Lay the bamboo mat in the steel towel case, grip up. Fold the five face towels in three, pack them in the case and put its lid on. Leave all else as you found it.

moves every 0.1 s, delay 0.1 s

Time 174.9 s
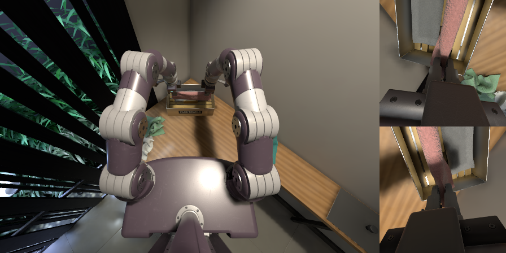C564 R527675393496598520499480598012e538571330 L477674393503598520502520402010e467572328 E500563

hold
hold
hold
hold
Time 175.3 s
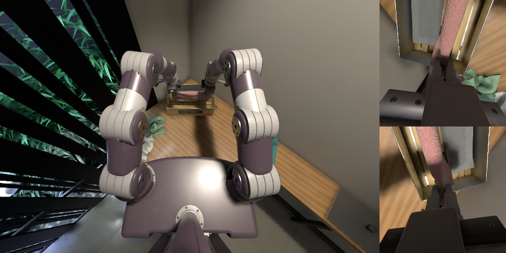C563 R527674394496598520499480598012e538571331 L478674393503598521502521402010e467572329 E500563

hold
hold
hold
hold
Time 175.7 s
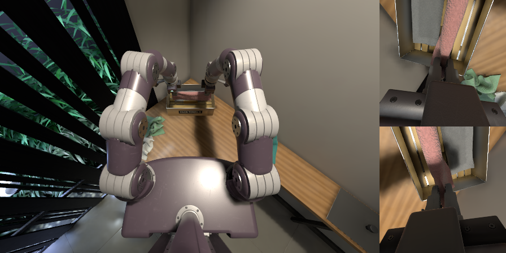C563 R527674394496598520499480598012e538571331 L478674393503598521502521402010e467572328 E500563

hold
hold
hold
hold
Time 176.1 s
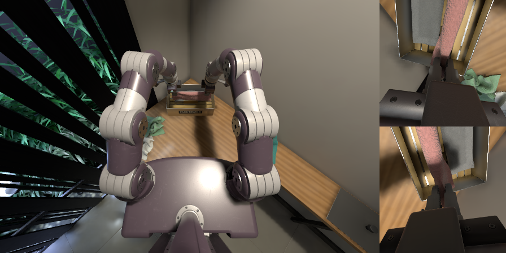C563 R527674394496598520499480598012e538571331 L478675393503598521502521402010e467572328 E500563

hold
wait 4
R500503501 L500503500
R500509502501500500500 L500508502
R500515504502500500500 L500515504502500500500
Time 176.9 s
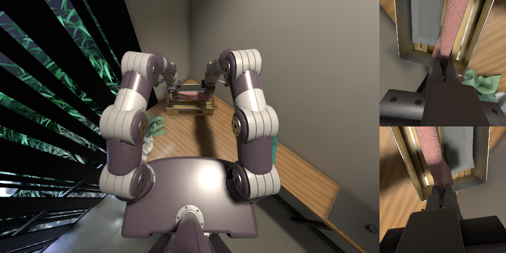C563 R527676394496598520499480598012e538572331 L478676393503598521502521402010e467573329 E500563

R500519506502500500500 L500520506
R499521506502500500500 L500521506502500499500
R500522505502500500500 L500521506502500499500
R500523505502500500500 L500522505
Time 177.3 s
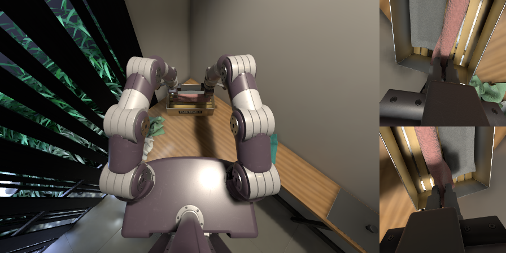C563 R527684397496597522499478597012e538578334 L477684396504597523502523403010e468579332 E500563

R500523506 L500523505
R500522505 L500522505
R500520503 L500521503
R500517498498500500500 L500517498498500501500
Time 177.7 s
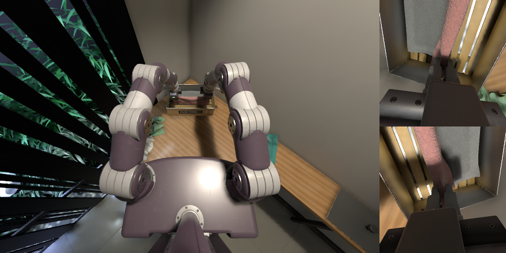C563 R527694399496597523499476597012e537587337 L478694398504597523502523403010e468588335 E500563

R500514492495500499500 L500514492496500501500
R500512487494500499500 L500511488494500501500
R500511485494500499500 L500511485493500501500
R500511485493500499500 L500511485493500501500
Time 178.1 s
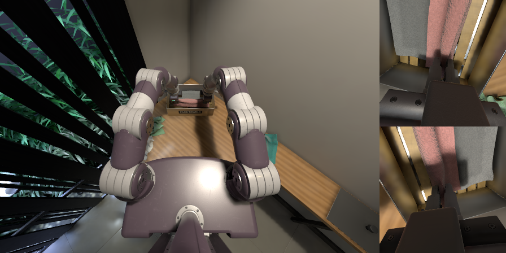C563 R527700396497598517498483599012e537592339 L478700395503599517502517401010e468594336 E500563

R500512486492500499500 L500512485492500501500
R500513487492500499500 L500512487492500502500
R500512488492500499500 L500513488492500502500
R500510489493500499500 L500510490494500501500
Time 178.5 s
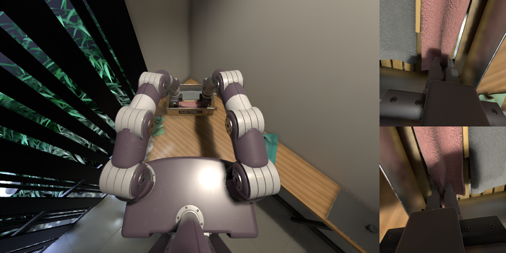C563 R527706391499600506498494600012e536597340 L478706390501600506502506400011e469598337 E500563

R500507492495500499500 L499506492495500501500
R500503495 L499503495
hold
hold
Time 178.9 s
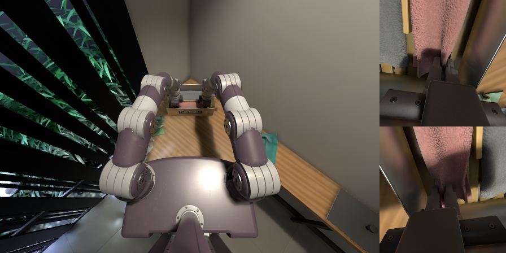C563 R527708388500600500498500600012e536601340 L478708388500600500502500400011e470602338 E500563

hold
R500499499500500500516 L500500499500500500517
hold
hold
hold
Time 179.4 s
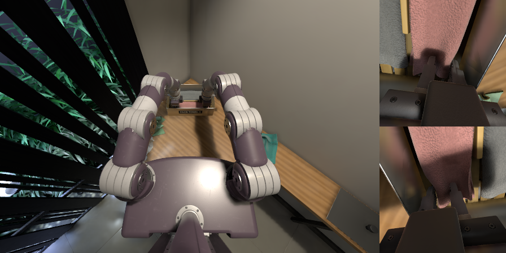C563 R527708388500600500498500600028e536601340 L478708387500600500502500400028e470602338 E500563

hold
hold
R500496500 L500496499
R500493500 L500492499
R500487499 L500487499
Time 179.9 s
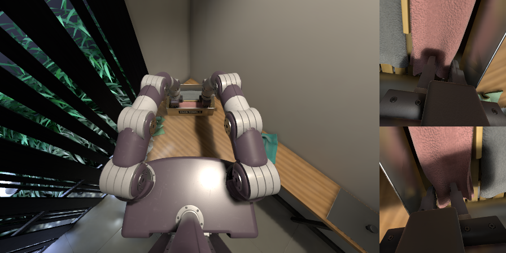C563 R527708388500600500498500600028e536601340 L478708388500600500502500400028e470602338 E500563

R500482498 L500482498
R500478498 L500478499
R500475498 L500475499
R500471499 L500471499
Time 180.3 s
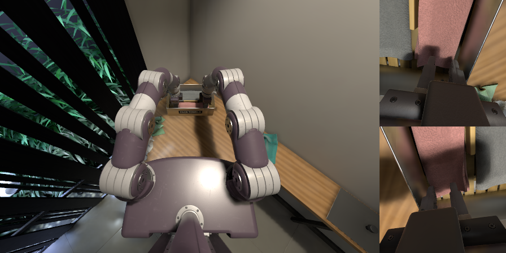C563 R527700388500600500498500600028e536595339 L478700387500600500502500400028e469596337 E500563

R500468498500500500511 L500468498500500500510
R500467493 L500467493
R500468488500500500513 L500468487500500500507
R500473483 L500473483
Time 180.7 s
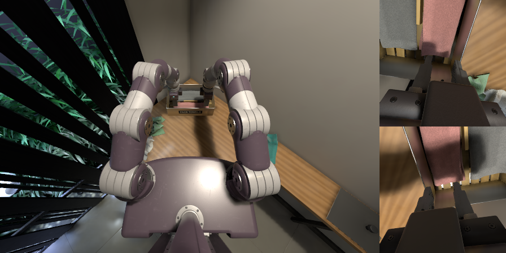C564 R527687387500600501498499600045e537584336 L478687386500600501502501400044e469585334 E500563

R500480483 L499480482
R500489488499500500500 L499489488
L500496496
hold
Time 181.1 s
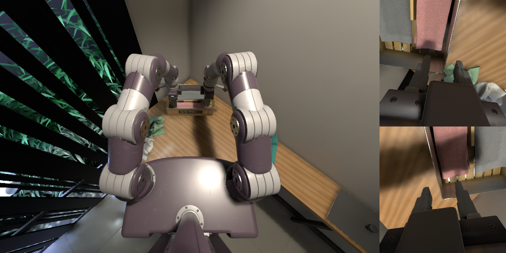C563 R527680382500600501498499600045e537574333 L478680381500600501502501400044e469576330 E500563

hold
R492499493 L493499492
R483499486 L485499483
R472499478500501500500 L475499474
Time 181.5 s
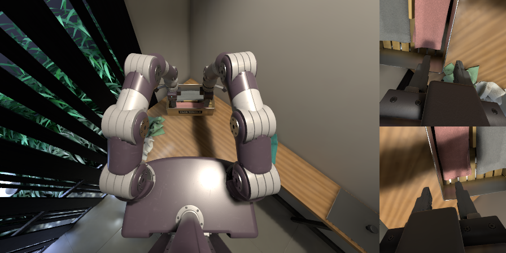C564 R525681380500600500498500600045e536574331 L476681379500600500502500400044e468575329 E500563

R466500473 L468500468
R462501472 L466501465
R462502471 L466501465
R462502471500501500500 L467502466
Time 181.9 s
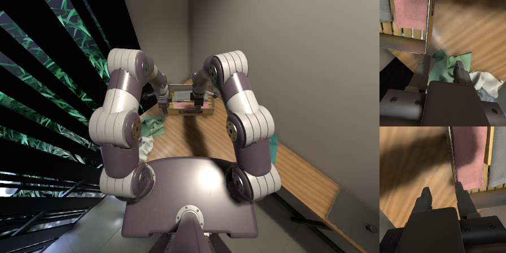C563 R511681370500600500499500600045e528571328 L464681366500600501502501400044e462568325 E500563

R463502470 L468502467
R463502470500501501500 L469503467
R463503471 L469503467
R464503470 L469503468
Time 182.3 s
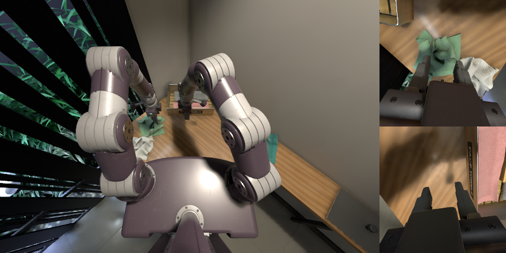C563 R496682357501600501500499600045e518569321 L451682352501600501502501400044e454563320 E500563

R464503470499501501500 L470503468
R464503471 L471504469
R464504471 L471504470
R464505470500502501500 L472504470
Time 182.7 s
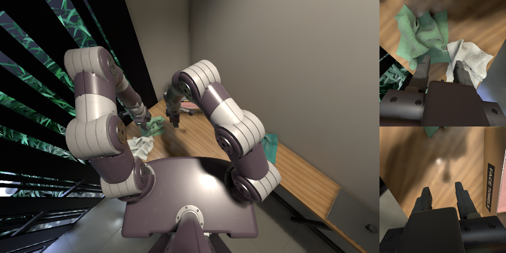C563 R481684345501600500502500600045e509570315 L439684339501600501502501400044e445561316 E500563

R465505470500503501500 L473505471
R465506470500503501500 L473506471
R465507470499503500500 L473507471
R465508470499503500500 L473508472
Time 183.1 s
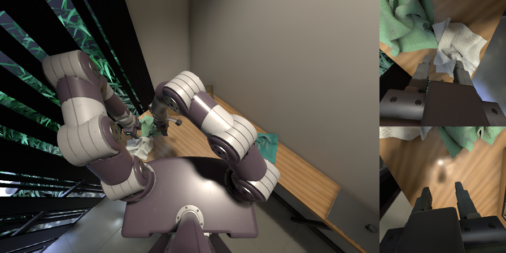C563 R467687333501600501505499600045e499572308 L427687327501600501502501400044e436561312 E500563

R465509470500502501500 L474510472
R466510470500502501500 L475510473
R466511470500503501500e487509490 L475511473e477511484
R466511470499503501500e487508491 L475512473e480513480
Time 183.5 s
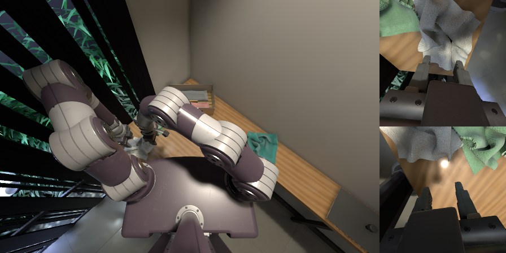C563 R452691320501600500509500600045e490578300 L417691316501600500502500400044e426564307 E500563

R466512470500503501500e488508492 L476512473e481514478
R465513470500503500500 L476513474
R467514470500503500500 L477513475
R473511475 L482511479
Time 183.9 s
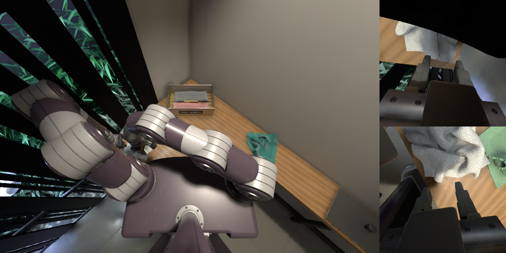C563 R438698308501600500514500599045e481586293 L407697306501600501502501400044e418570298 E500563

R481507482500501501500e495510492 L487508485e492510488
R490503491500501501500 L494504492499500501500e496506494
hold
hold
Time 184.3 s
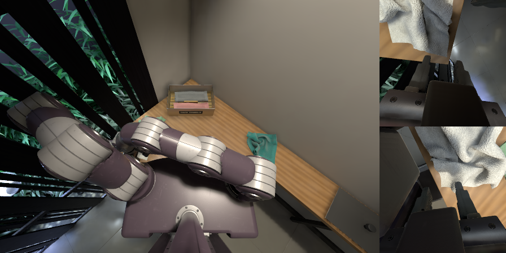C563 R431701302501600500515499599045e477593288 L403701301501600500502500400044e414575293 E500563

hold
hold
hold
hold
R502499500 L502499499
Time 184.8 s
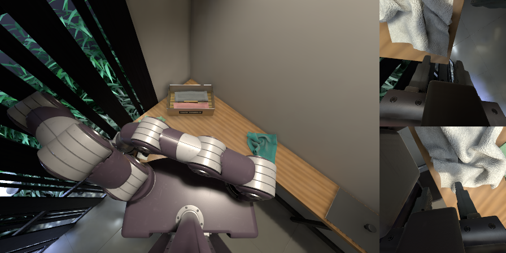C563 R431701302500600500515500599045e477593287 L402701301500600500502500400044e414575293 E500563

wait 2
L501499500
hold
R502502500 L502501500500499500500
R503506500500499500500 L503506499
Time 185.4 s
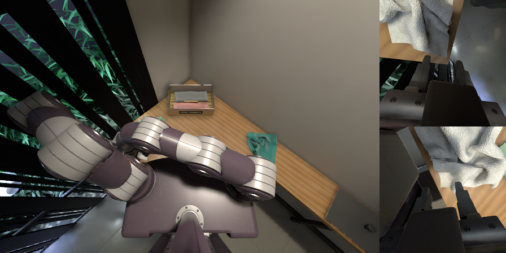C563 R432701302500600500515500599045e477592287 L403701301500600500502500400044e414575293 E500563

R504512500500498500500e500505501 L505511499500498500500e501512501
R504516500500498500500e497513502 L506516500500496500500e502517501
R503518500500498500500e498516501 L506517500
R502517500e499511499 L504517499500498500500e503518498
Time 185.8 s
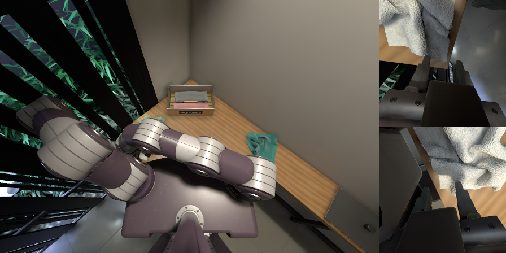C563 R433706302500600500513500599045e476596288 L404706301500600500505500400044e414580293 E500563

R501514500 L501514500501499501500
R501513499e500508500 L501513499e502515498
R502514499e500508500 L502513499e501514499
R501512499 L501511500e501513499
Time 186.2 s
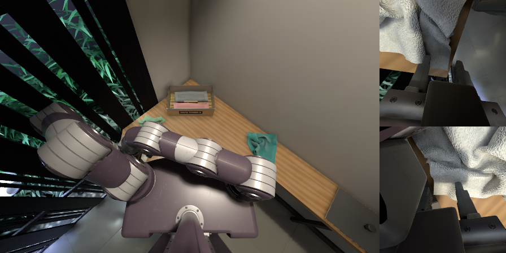C563 R433713302500600500512500599045e476602288 L405713300500600500507500400044e415586293 E500563

R500510500e499509499 L501508500e501510499
R501507500 L501506500e502508498
R500503500e499504500 Le501505498
Re501505500 L501502499e499503499
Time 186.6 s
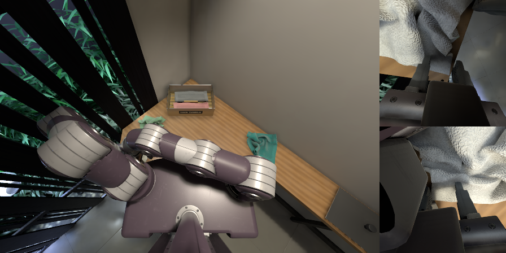C563 R433716302500600500512500599045e475605289 L405716301500600500507501400044e416590293 E500563

Le497503502
hold
hold
R502501499499499500490 L501501499499500500479
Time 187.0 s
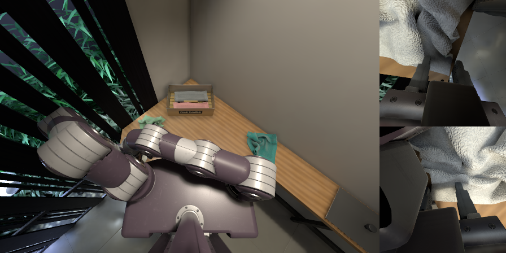C563 R432716302500600501512499599045e475605289 L404716301500600501507501400044e416590293 E500563

R502501499499499500490 L501500499499500500460
R501501500499500500490 L501500499499500499460
R501500499499500500490 L501499499500500500492
R502500499499500500490 L501499499500500500495
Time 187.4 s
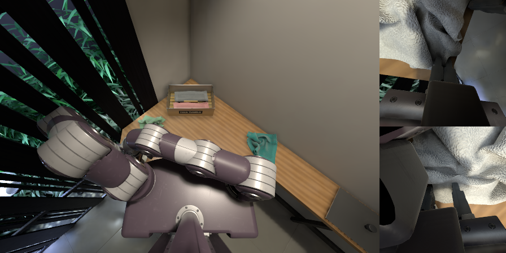C563 R433716302500600501512499599034e475604288 L405716301500600500507500400005e416590293 E500563

R502500498500500500490
R502500499500500500490
R502501499499500499492
R502501499499500499493
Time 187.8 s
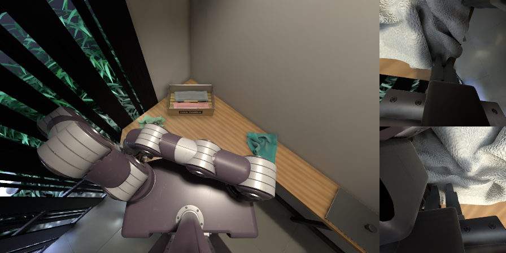C563 R433716302500600501512499599015e475604288 L405716301500600500507500400005e416590293 E500563

hold
hold
R504496499 L500494500
R506490499500499500500 L501488501
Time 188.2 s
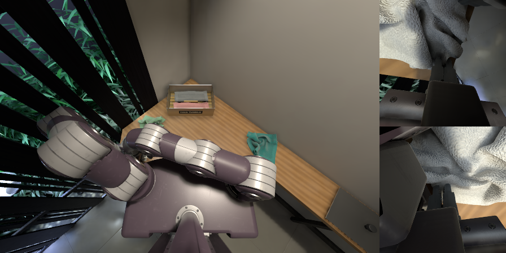C563 R433715302500600500512500599007e475604289 L405716301500600500507500400005e416590293 E500563

R510483501500498500500 L502480502
R513477502500498500500 L502474503500501500500
R514473503500498500500 L503471504
R516472503500498500500 L505471504
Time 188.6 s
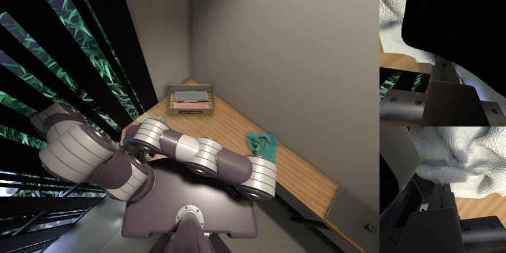C563 R436709303500600500510500599006e477596289 L405708301500600501506501400005e419583292 E500563

R518472504500498500500 L506470505500501500500
R520471505500498499500 L507468505
R522469507500498499500 L510467506
R524467508500498500500 L513466508
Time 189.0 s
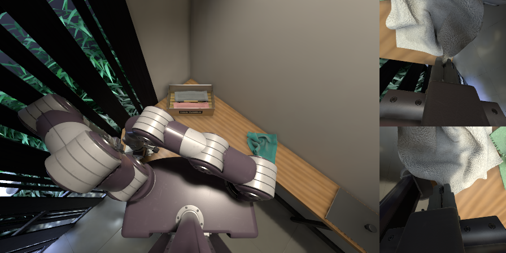C563 R443698305500600500507500600006e481583291 L407696304499600501505501400005e424572290 E500563

R526467509500498500500e510480503 L515466509499501499500e517473497
R528468510500498499500e520469503 L516466510e515472499
R529468510500498499500e512482504 L517467511e513472501
R530469509500498499500e511484501 L518468511e513472501
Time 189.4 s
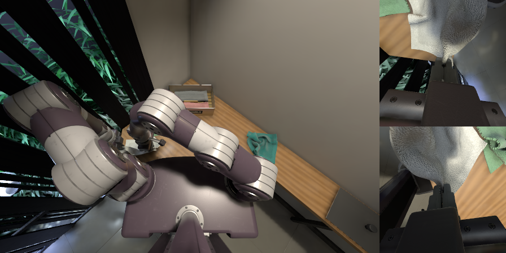C563 R453684309500600500504500600006e488569293 L412682307500600500504500400005e432560288 E500563

R530471509500498500500e524473501 L520471510e514475500
R531472508e527473502 L521472510500501499500e515478497
R532473508500499500500e527475501 L524473509e517479496
R534473507500498499500e527476499 L526473508e517479494
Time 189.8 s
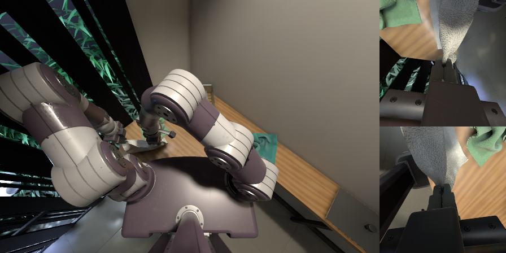C563 R465673313499600500502500600006e499557294 L420670312500600500504500400005e438549287 E500563

R535473507e528477498 L530473507e518479493
R536474506e529478497 L532474507500501500500e519480492
R536476505500499499500e529479495 L535476505e518483490
R537478505 L536478504
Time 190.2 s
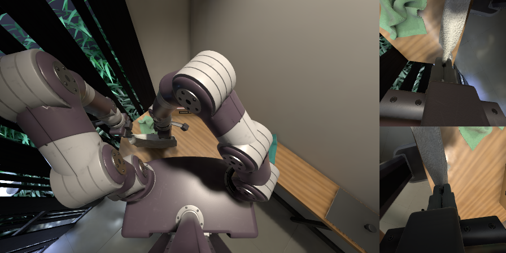C563 R478663316499600500500500600006e511548293 L431659316499600500503500400005e446541284 E500563

R537481505 L536481503
R537484504500499499500 L536484503500501498500
R536488503 L535488504
R536491503 L535492504
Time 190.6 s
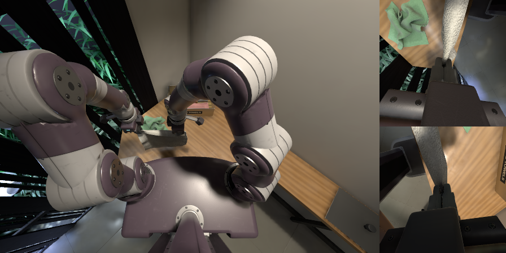C563 R493655319499600500499500600006e522541291 L445651318499600500502500400005e453537278 E500563

R536494503 L534494503
R536495502 L535495502
R535496501 L535496501
R535496500 L535496499
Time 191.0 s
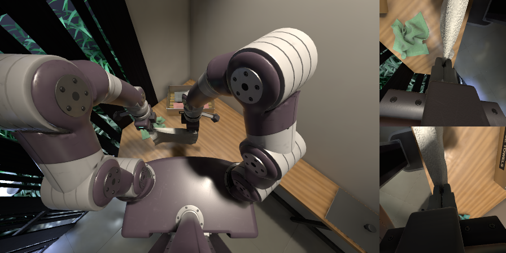C563 R507652320499600499498501600006e531537289 L458649319499600500502500400005e457536276 E500563

R536497499 L535497499
R535497498e518499489 L535498498e511497508
R529498498 L529498498
R521499499 L522499499
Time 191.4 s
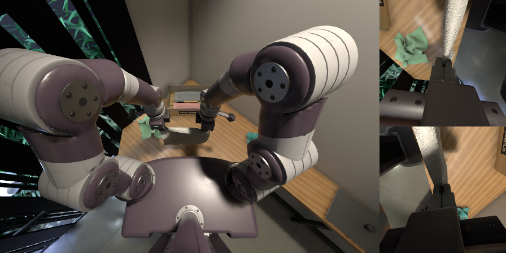C563 R521651320499600500498500600006e539535286 L472647319499600500502500400005e461535277 E500563

R511499499 L512500499
hold
hold
R499500499501500499500
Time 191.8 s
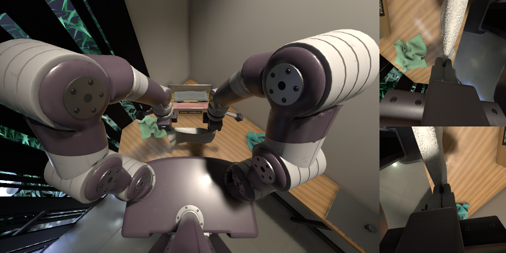C563 R527650320499600499498500600006e542535285 L478647319500600500502500400005e462535278 E500563

L500499500
hold
hold
hold
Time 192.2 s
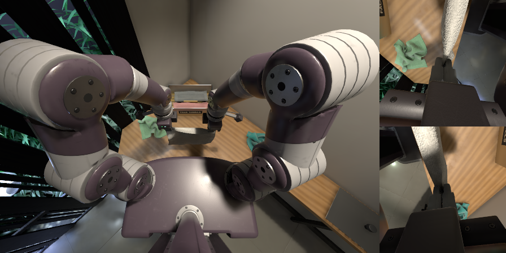C563 R526650320500600500498500600006e542535285 L478647319500600500502500400005e463535279 E500563

R500499500
hold
hold
hold
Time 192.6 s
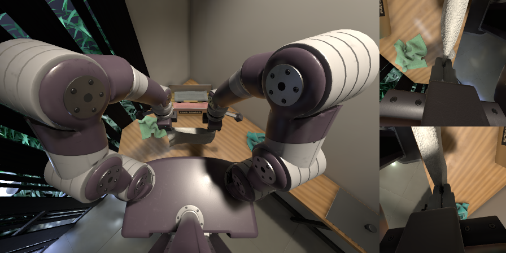C563 R526650320500600500498500600006e542535284 L478647319500600500502500400005e463535279 E500563

hold
hold
hold
hold
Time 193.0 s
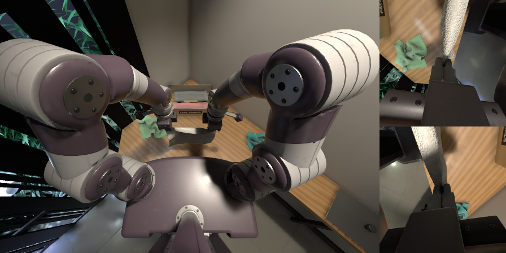C563 R526650320500600500498500600006e542535285 L478647319500600500502500400005e463535279 E500563

hold
hold
hold
hold
